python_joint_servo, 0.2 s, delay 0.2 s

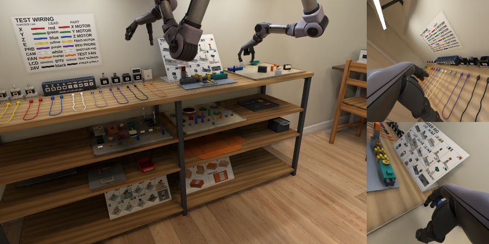R joints -14 36 110 39 -56 -8, 419 -397 954, 0 0 -100, 95 30 0, 62, tips 15 8 124, 24 85 125, 5 86 125, -11 40 66, -27 38 59. L joints 10 16 130 155 106 -143, 472 334 1141, 12 23 -97, -62 -74 -25, 96, tips 15 12 123, 26 -105 124, 5 -106 125, -16 -106 122, -40 -102 103. Torso joints 701. Base. Camera -685 901 1236, 76 -52 -39, -58 -81 -5
right.servo_j([-0.237, 0.629, 1.912, 0.686, -0.971, -0.132])
right.gripper.move(0.062)
right.move_thumb(0.015, 0.008, 0.124)
right.move_index(0.024, 0.085, 0.125)
right.move_middle(0.005, 0.086, 0.125)
right.move_ring(-0.011, 0.040, 0.066)
right.move_little(-0.027, 0.038, 0.059)
left.servo_j([0.179, 0.287, 2.273, 2.706, 1.852, -2.504])
left.gripper.move(0.096)
left.move_thumb(0.015, 0.012, 0.123)
left.move_index(0.026, -0.105, 0.124)
left.move_middle(0.005, -0.106, 0.125)
left.move_ring(-0.016, -0.106, 0.122)
left.move_little(-0.040, -0.102, 0.103)
torso.move(0.701)
base.move(0.000, 0.000, 0.000)

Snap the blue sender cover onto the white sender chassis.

right.servo_j([-0.173, 0.591, 1.849, 0.651, -0.987, -0.121])
right.gripper.move(0.063)
right.move_index(0.024, 0.086, 0.125)
